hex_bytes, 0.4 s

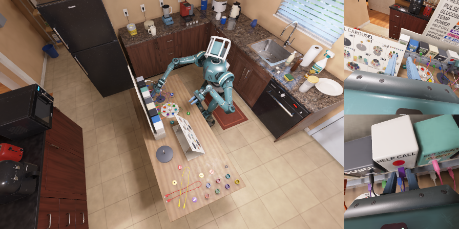R -346 1368 1157, -63 74 -24, -37 -1 93, 27. L 92 1152 858, -80 41 -45, -49 -1 87, 27. Base. Camera 1508, -7 84 53, 100 8 0

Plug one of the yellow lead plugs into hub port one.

8FC87B4658118AF80EC14800800800800800800C137FC8007FF
